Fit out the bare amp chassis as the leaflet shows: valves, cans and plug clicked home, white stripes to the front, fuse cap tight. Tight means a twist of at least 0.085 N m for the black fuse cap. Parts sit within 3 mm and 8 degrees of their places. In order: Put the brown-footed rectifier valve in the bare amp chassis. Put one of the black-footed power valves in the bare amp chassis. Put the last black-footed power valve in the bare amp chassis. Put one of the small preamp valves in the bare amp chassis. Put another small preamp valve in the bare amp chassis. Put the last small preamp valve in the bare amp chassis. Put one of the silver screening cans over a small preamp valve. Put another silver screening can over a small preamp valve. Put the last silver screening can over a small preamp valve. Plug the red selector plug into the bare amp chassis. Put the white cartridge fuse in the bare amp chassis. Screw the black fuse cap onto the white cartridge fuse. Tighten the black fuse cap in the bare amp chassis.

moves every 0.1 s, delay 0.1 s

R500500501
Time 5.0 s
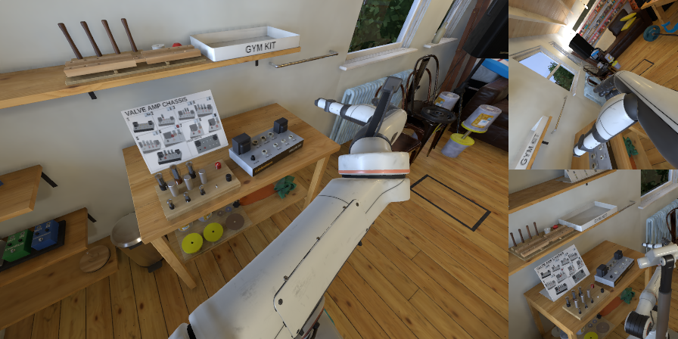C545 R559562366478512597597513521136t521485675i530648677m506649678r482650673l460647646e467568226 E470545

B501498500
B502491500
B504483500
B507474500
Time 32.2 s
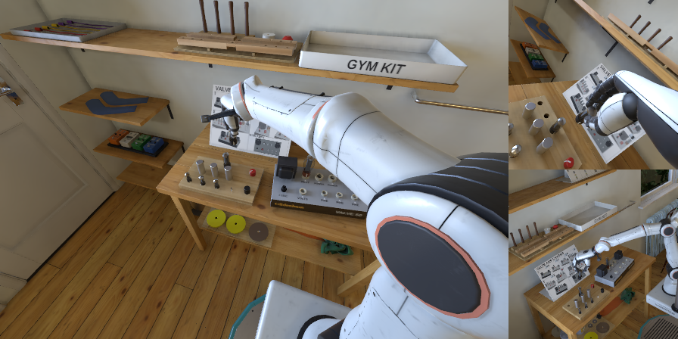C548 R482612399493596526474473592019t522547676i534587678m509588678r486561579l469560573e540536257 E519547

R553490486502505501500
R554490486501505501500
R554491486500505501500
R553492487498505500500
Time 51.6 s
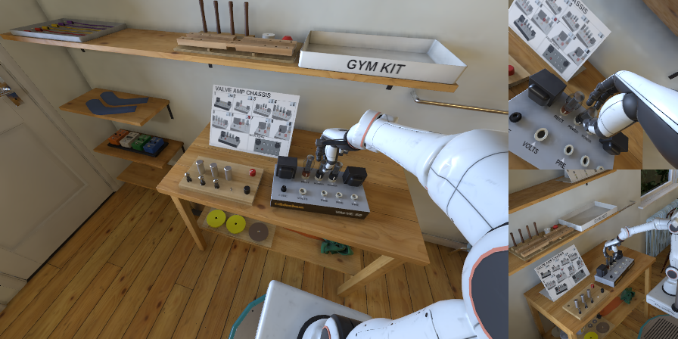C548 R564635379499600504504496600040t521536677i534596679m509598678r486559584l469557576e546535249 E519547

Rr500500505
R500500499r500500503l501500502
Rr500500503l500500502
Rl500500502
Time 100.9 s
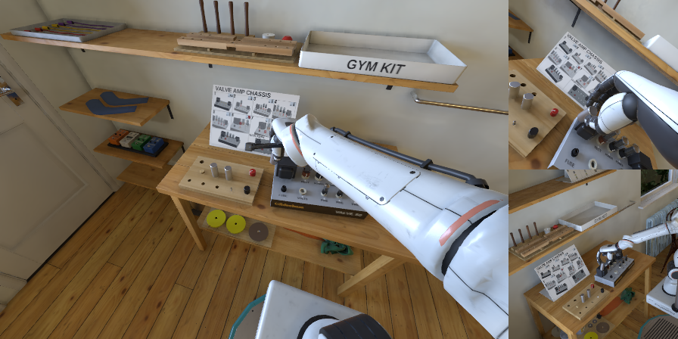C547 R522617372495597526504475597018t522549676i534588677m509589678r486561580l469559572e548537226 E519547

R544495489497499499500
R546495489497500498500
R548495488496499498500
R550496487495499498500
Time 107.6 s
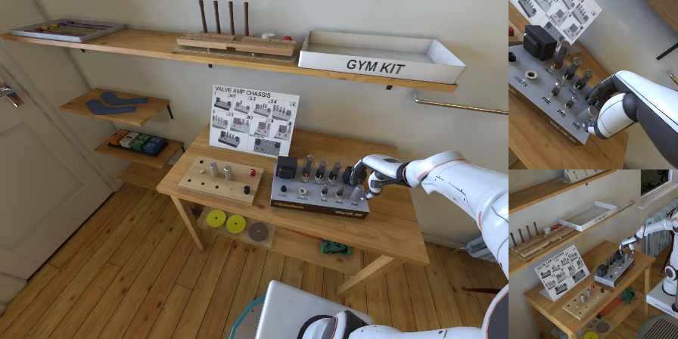C548 R592641354501600507498493600038t521537677i534597678m509596678r486557588l469556580e542535241 E519547

R498475500i500501500r500501505
R495473501501500500500l501500502
R488475503501501500500l500500501
R480477505501501501500
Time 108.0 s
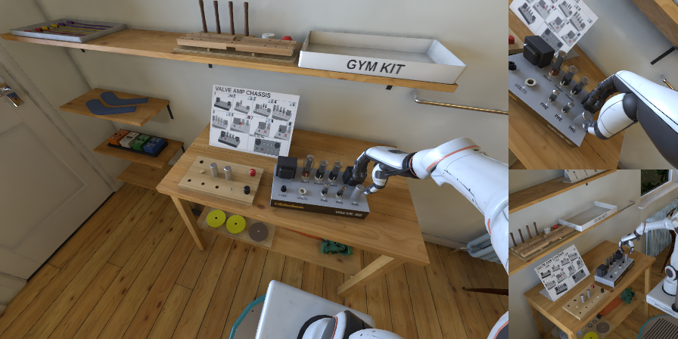C548 R590631355501600508498492600040t521536677i534597678m509597678r486557594l470555584e539535236 E519547

R470481507501501501500
R463485509502501501500
R456489511503501500500
R452492512503501501500
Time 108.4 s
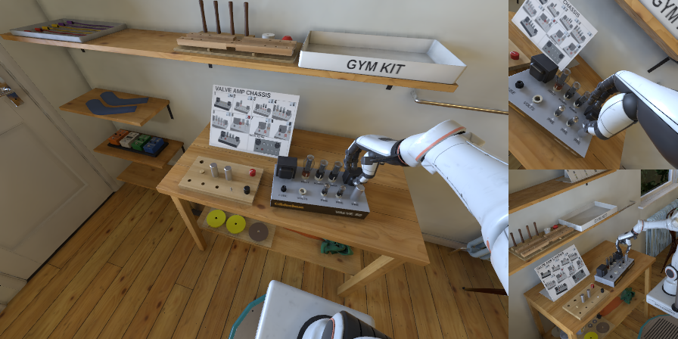C548 R574623359501599510501490599040t521536677i534597678m509597678r486557594l469555584e537537228 E519547

R449495512503502501500
R450498512503502501500
R450500512503502502500
R451501512503502502500
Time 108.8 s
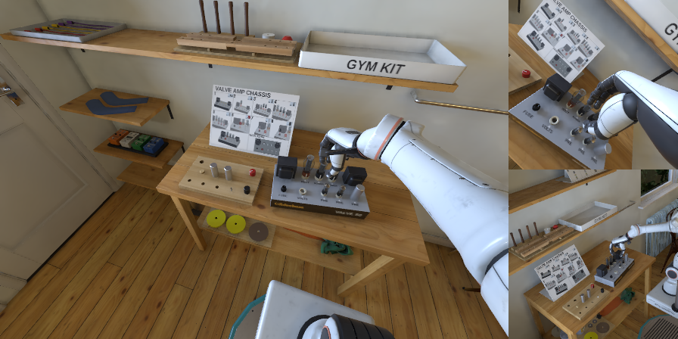C547 R554622364501599514504486599040t521536677i534597678m509597678r486557594l470555584e542537223 E519547

R453502512503502502500
R453504512502502502500
R452505512501502502500
R450505512501502502500
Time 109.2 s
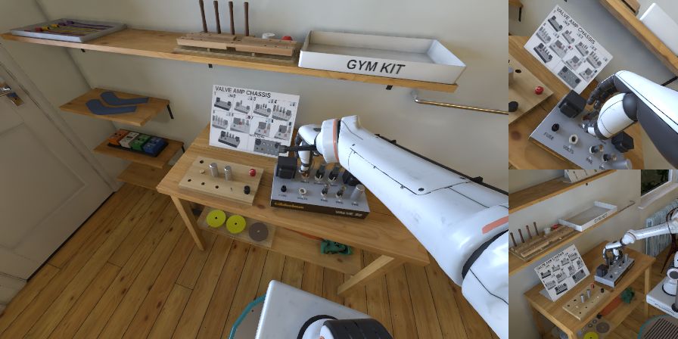C547 R533623369500599516507484598040t521536677i534597678m509597678r486557594l470555584e547536229 E519547

R449505513501502502500
R450506513500502501500
R451507513499502501500
R450507513499502501500
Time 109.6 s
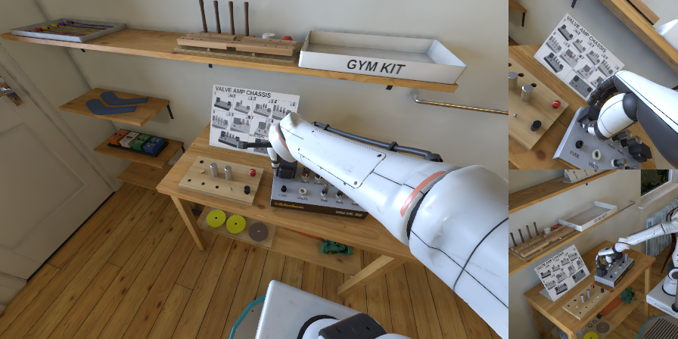C548 R510625375501599516511484598040t521536677i534597678m509597678r486557594l470555584e546535242 E519547

R450507513499502501500
R450507513498502501500
R451508513498502501500
R452509513498502501500
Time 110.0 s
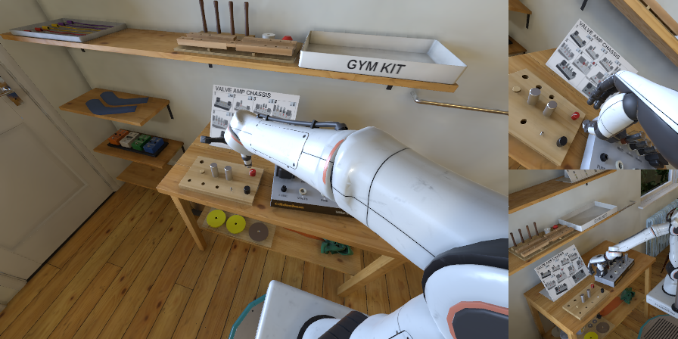C548 R485629381501599512515487598040t521536677i534597678m509597678r486557594l470555584e537536257 E519547

R452510513498501501500
R454511512498501500500
R458512511498501500500
R463513509499501501500
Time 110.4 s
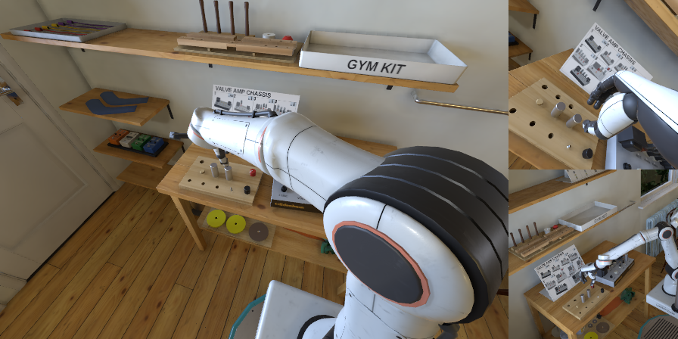C548 R467634386502600509518491598040t521536677i534597678m509597678r486557594l470555584e524542271 E519547

R471513507
R479513505500500501500
R488514503
R495514501500500501500
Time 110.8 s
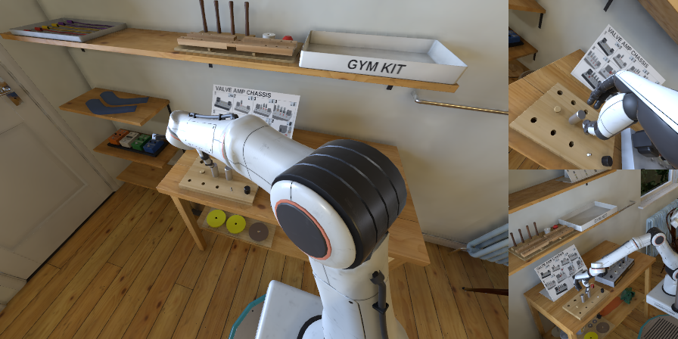C548 R455641389502600507519493598040t521536677i534597678m509597678r486557594l470555584e516546277 E519547

R500509500
hold
hold
hold
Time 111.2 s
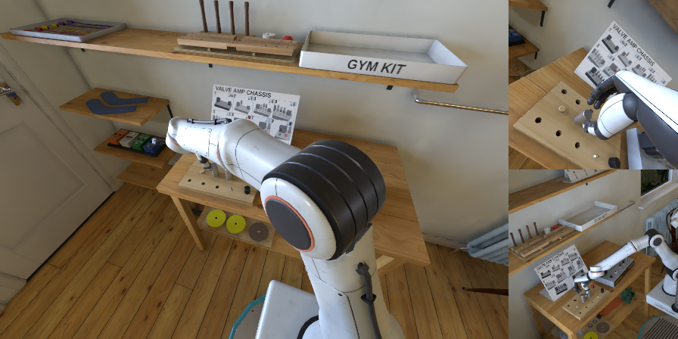C548 R454644390501600507519493598040t521536677i534597678m509597678r486557594l470555584e516547278 E519547

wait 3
R501498499
hold
hold
R501499499
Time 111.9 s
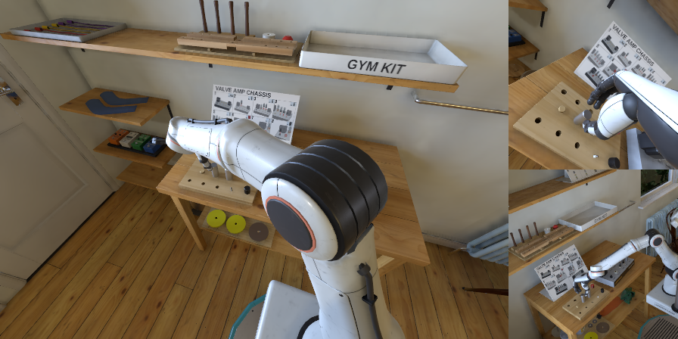C548 R454644389501600507519493598040t521536677i534597678m509597678r486557594l470555584e516547278 E519547

hold
R501500499
R501502499
R501505499
R501508499
R501509499
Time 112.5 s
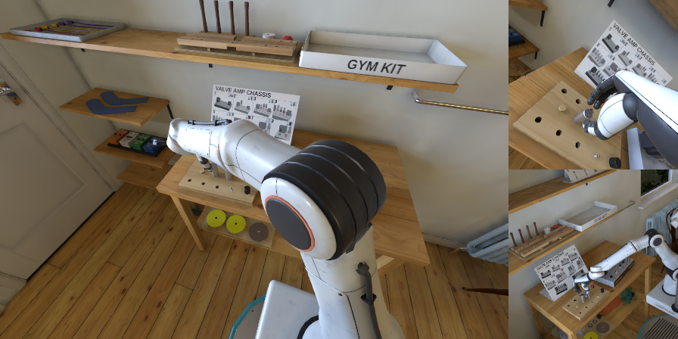C548 R454646389501600507519493598040t521536677i534597678m509597678r486557594l470555584e515547278 E519547

R501510499
R501509499t500504500i500496500m500496500
R500507499t500505500i500495500m500495500
R500503500t500505500m500495500
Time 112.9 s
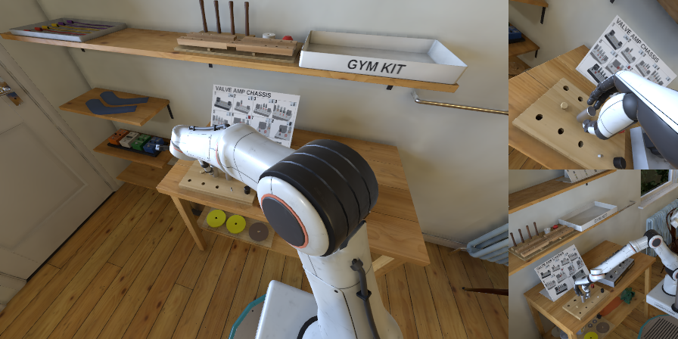C548 R454651389501600507519493598034t521539677i534594678m509594678r486557594l470555584e515548279 E519547

R501501499t500505500i500495500m500495500
Rt500504500i500495500m500495500
Rt500504500i500495500m500495500
Rt500504500i500495500m500495500
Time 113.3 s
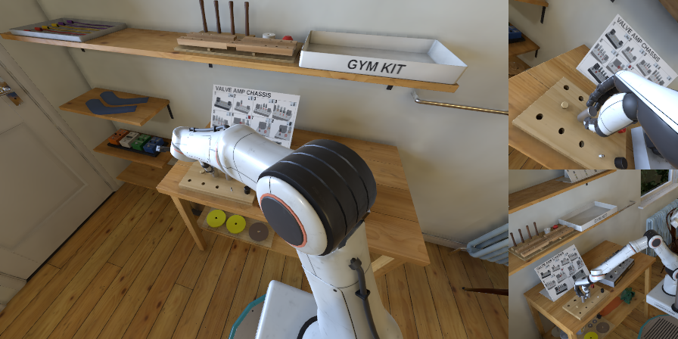C548 R454651389501600507519493598024t522543677i534589678m509588678r486557594l470555584e515548280 E519547

Rt500502500i500499500m500499500
Rt501515496i499493498m500494497r500500498l501501498
Rt503528490i498488495m499488494r500500496l501501496
Rt504536486i497483494m499484492r500500496
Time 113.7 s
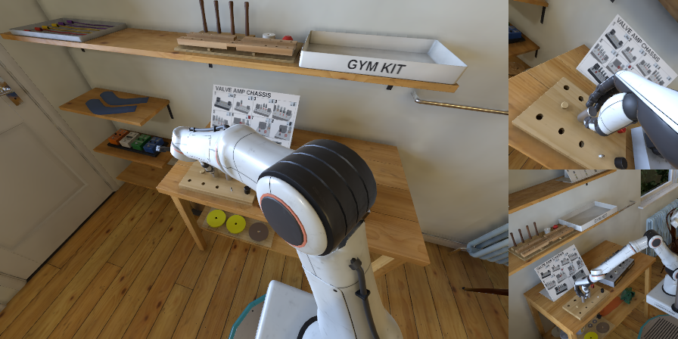C548 R454651389501600507519493598019t522547676i534587678m509587677r486557591l470556582e515548280 E519547

R500496500t503534487r500500496l501501496
R500487499i497482494m499483493r500500496l501501497
R502477499t503533487r500500496l501501497
R506469497502500500500r499501496l500501497
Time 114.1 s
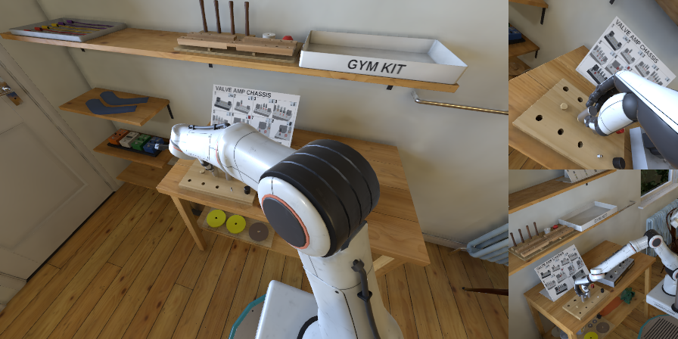C548 R454646389501600507519493598018t522547676i534587678m508586677r486557587l470557578e516547278 E519547

R512466496503499501500r499501496l500500497
R520466493503499501500r499501496l500501497
R529469491503499501500
R538472488504499501500r500501497l500501497
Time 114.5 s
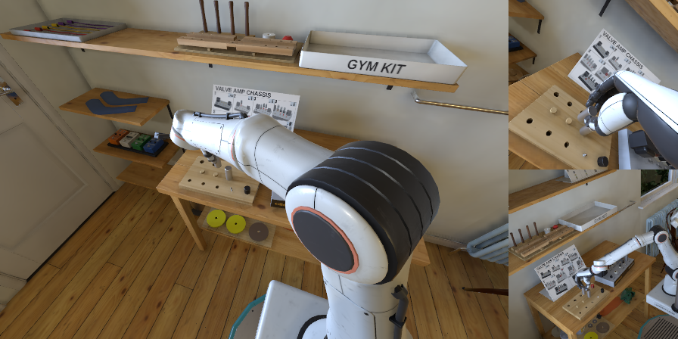C548 R462632387500599512517488598018t522547676i534587678m508586677r486558582l469558574e524541270 E519547

R546474486505499501500
R549479485505499501500r500502498l500501498
R550484484505499500500
R552487484505499500500
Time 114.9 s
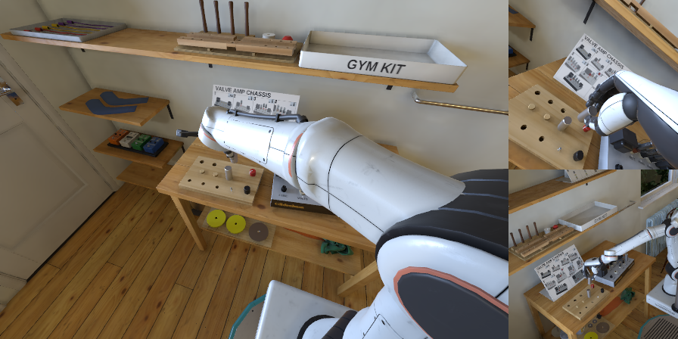C548 R483623382497598521516480597018t522547676i534587678m508586677r486560580l469559572e539535253 E519547

R552489484504499500500i496482494r499502499
R552491485502499500500
R553492485501499500500
R553494485
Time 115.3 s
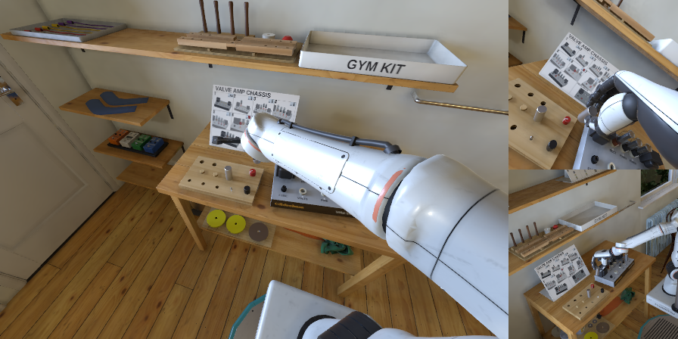C548 R506619375496597525514475596018t522547676i533588678m508586677r485561579l469560572e548535236 E519547

R553495485500499499500
R552495486498499499500
R550496487496499498500
R549497488496499498500
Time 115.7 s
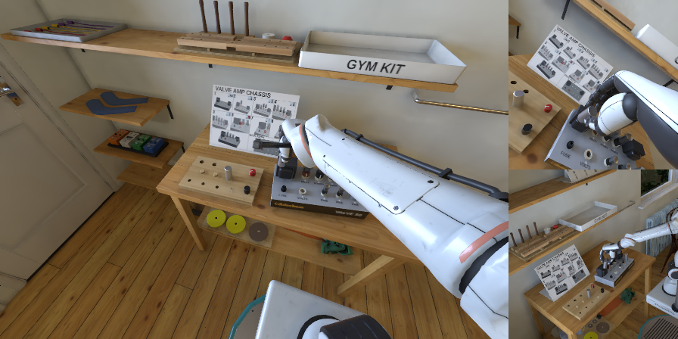C547 R529617370496597523511477597018t522547676i533588678m508586677r485561579l469560572e548537223 E519547

R547497488495499498500
R549498488494499498500t502533487i497481493
R552498487494499498500
R553501486493499498500
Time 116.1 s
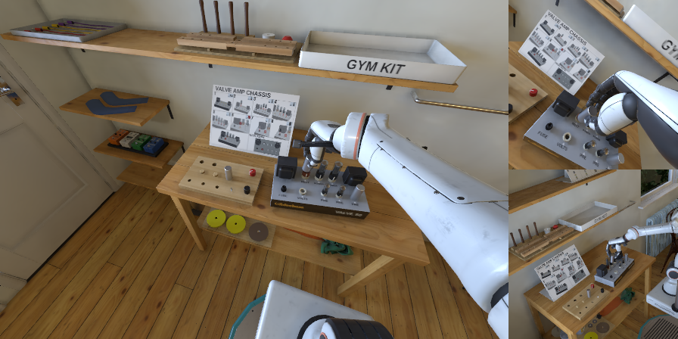C548 R550616364497599516509484598018t522547676i533587678m508586678r485561579l469560572e541538220 E519547

R551502487493499497500
R548504488494499497500
R541506490495499498500
R533509492496500498500
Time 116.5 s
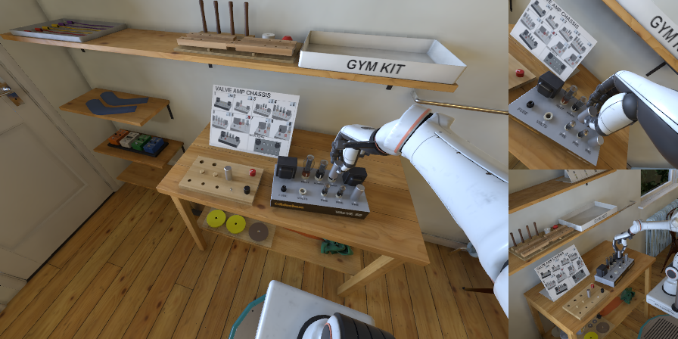C548 R573618358499600508507492599018t522547676i533587678m508586678r485561579l469560572e537537226 E519547

R525512493496500498500
R515514495
R507514498
R502510499499500499500
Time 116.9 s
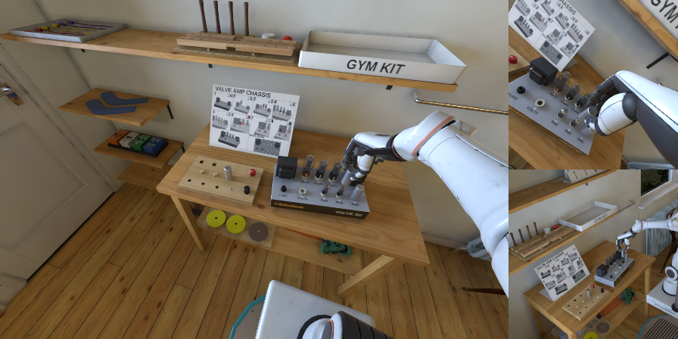C548 R578624356500600505507495600018t522547676i533587678m508586678r485561579l469560572e538536230 E519547

hold
hold
hold
Rt501533487
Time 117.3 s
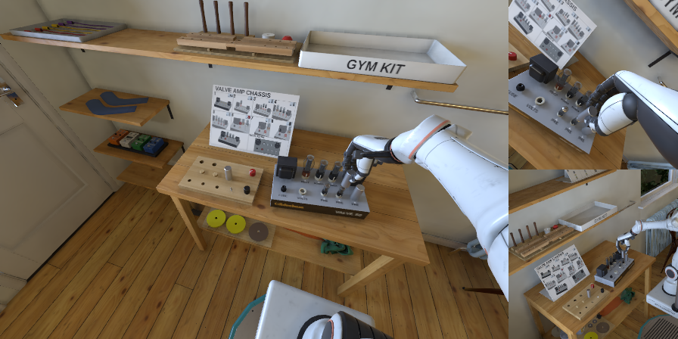C548 R578625356500600505507495600018t522547676i533587678m508586678r485561579l469560572e538536230 E519547

hold
R500500500
hold
hold
hold
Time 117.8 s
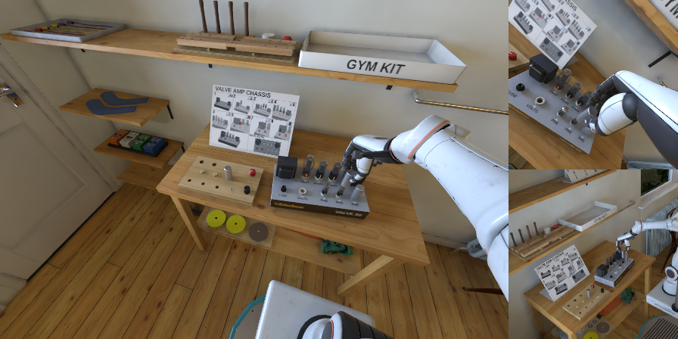C548 R578625356500600504507495600018t521547676i533587678m508587678r485561579l469560572e538536230 E519547

R500502499
R500504499501500501500
R500507499
R501509499
R500512500
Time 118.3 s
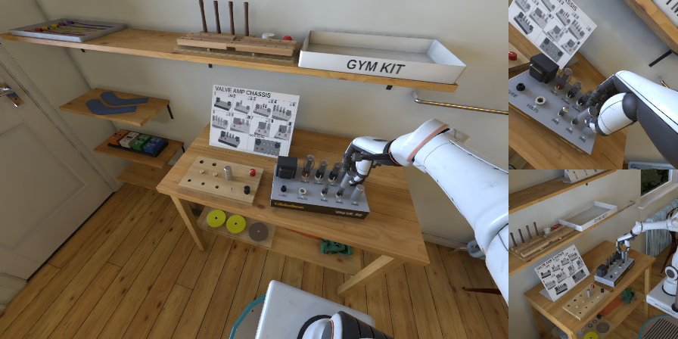C547 R578627356500600505507495600018t521547676i533587678m508587678r485561579l469560572e538536231 E519547

R500515500
R500517499
R501517499
R500515499
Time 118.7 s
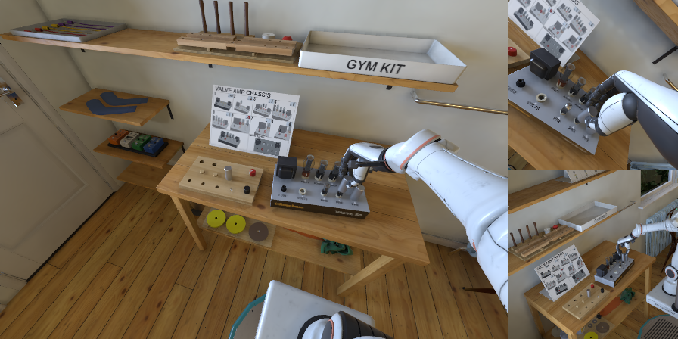C548 R578634356499600505507495600018t521547676i533587678m508587678r485561579l469560572e539536233 E519547

R500513500
R500510499
R500508499
R500507500
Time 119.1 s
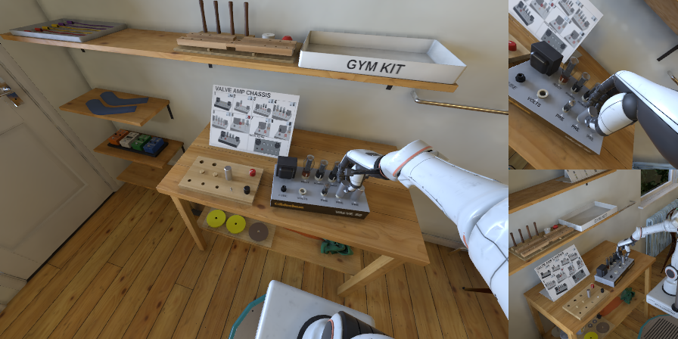C548 R578640356499600505507495600018t521547676i533587678m508587678r485561579l469560572e540535235 E519547

R500508500
R500509499
R500509499
R500511499
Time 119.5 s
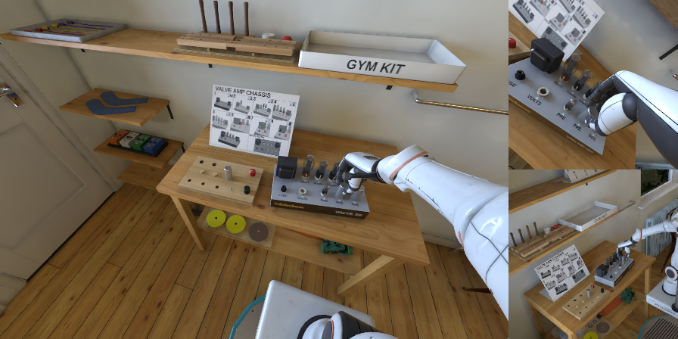C547 R578642357500600506507494600018t520547676i533587678m508586678r485561579l469560572e541535237 E519547

R500513499t505534487i498483494
hold
hold
R499507499
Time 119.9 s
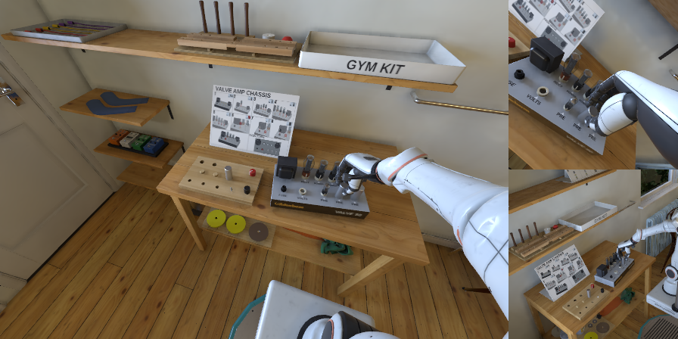C547 R579643357500600506507494600018t521547676i534586677m508586677r485561579l469560572e541535237 E519547

R499503499
R499499499
R499497499
R500496499
